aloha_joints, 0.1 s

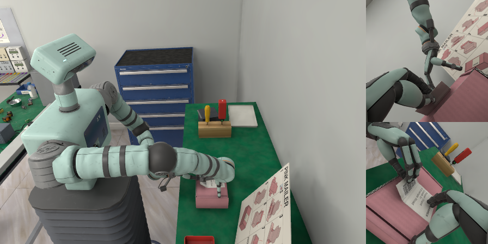R joints 97 15 -130 54 -9 39 88, 531 26 914, 0 -6 -100, 7 100 -6, 81, tips 13 -10 103, 18 89 104, 4 90 105. L joints 20 28 -65 104 -45 -77 116, 451 69 919, 82 -3 -57, -57 7 -82, 0, tips 13 -36 104, 17 -45 105, 4 -44 104. Torso joints 334. Base. Camera 470 -741 1745, -8 83 -55, 100 6 -6
[0.353, 0.489, -1.126, 1.809, -0.794, -1.339, 2.025, 0.00, 0.013, -0.036, 0.104, 0.017, -0.045, 0.105, 0.004, -0.044, 0.104, 1.691, 0.254, -2.267, 0.945, -0.155, 0.680, 1.537, 1.00, 0.013, -0.010, 0.103, 0.018, 0.089, 0.104, 0.004, 0.090, 0.105, 0.334, 0.000, 0.000, 0.000]

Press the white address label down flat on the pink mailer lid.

[0.354, 0.491, -1.126, 1.808, -0.794, -1.338, 2.027, 0.00, 0.014, -0.048, 0.100, 0.017, -0.037, 0.101, 0.004, -0.039, 0.102, 1.677, 0.246, -2.267, 0.927, -0.157, 0.683, 1.531, 1.00, 0.013, -0.010, 0.104, 0.018, 0.089, 0.104, 0.003, 0.089, 0.106, 0.334, 0.000, 0.000, 0.000]
